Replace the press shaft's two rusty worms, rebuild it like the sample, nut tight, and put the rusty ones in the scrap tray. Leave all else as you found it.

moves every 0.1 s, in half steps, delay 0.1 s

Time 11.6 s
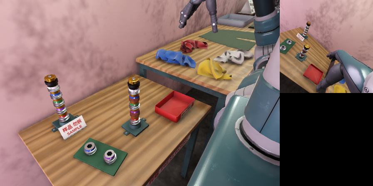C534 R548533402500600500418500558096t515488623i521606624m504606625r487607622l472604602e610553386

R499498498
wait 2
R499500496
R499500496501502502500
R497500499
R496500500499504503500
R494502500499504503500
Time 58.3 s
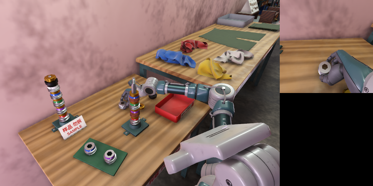C534 R472647441447582477459499591027t516517624i516575625m506545563r490543556l478542551e585604398

hold
R500508496t500513498i501487498
Rt500501500i500500501e497494499
Rt500499500i500501500
Rt500498500i500501500
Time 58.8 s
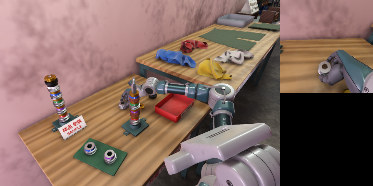C534 R472647441447582476458500591028t517517624i515576626m506545563r490543556l478542551e584604398

Rt499498500i500501499
R501502497t499497500i500502500
R501476497t498493500i500506500m500499504r500499502l500499503
R505444496500502500500t497493500i499507500m500498507r500498506
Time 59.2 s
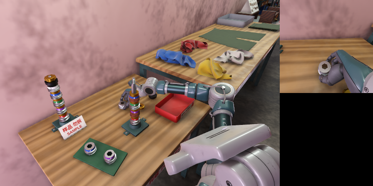C534 R472647441448582476458500591031t517515624i516578625m506545563r490543556l478542551e584603397

R523414487t498496500i499504500m500498508r500499505l501498506
R545406477t499500500i500501500m500500506r500499503l500499503
R566410465i500499500m500501505r500500502
R576420457r500500502l500500502
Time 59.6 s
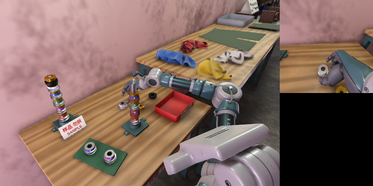C534 R478631438447582477459499591038t515510624i515583625m506543571r490541561l478540556e589602396

R577426450t500501500i500499500r500500502
R573426445497500499500r500500502
R568424436r500500502l500500502
R564424431
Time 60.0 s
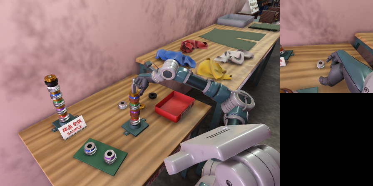C534 R493616429447582477460499591037t515511624i515582625m506544574r490541564l478540558e600609392

R557424425500498500500r500500502
R549428420r500499501l501500501
R522438415r500499501
R493452417
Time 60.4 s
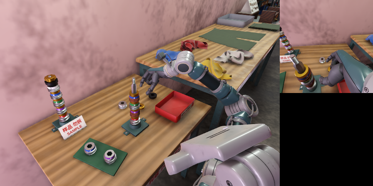C534 R504602414447582477459499591037t515511624i515582625m506544574r490541566l478539559e605614390

R460474432
R441494451
R446506471
R466504483
